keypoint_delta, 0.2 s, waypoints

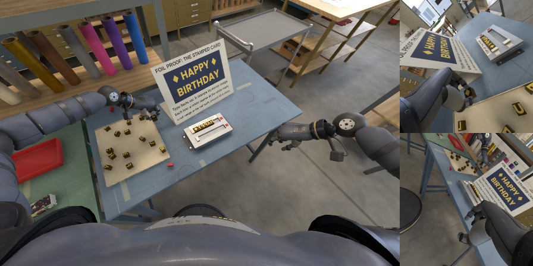R 311 543 272, -5 100 1, -93 -5 37, 21, tips 15 22 125, 15 72 126, 7 43 74, -10 40 66, -21 39 59. L -224 581 450, 3 100 3, -81 4 -58, 10, tips 15 -29 124, 16 -64 125, 6 -44 64, -10 -41 57, -22 -42 52. Base. Camera 676, 0 85 52, 100 0 0

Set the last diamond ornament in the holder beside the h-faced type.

R499499500505501498497501502t500500500i500500500m499500500r500500499l500500500 L538500490510500503490501498t502482494i502517494m500500499r499499499l500500500 B500500501
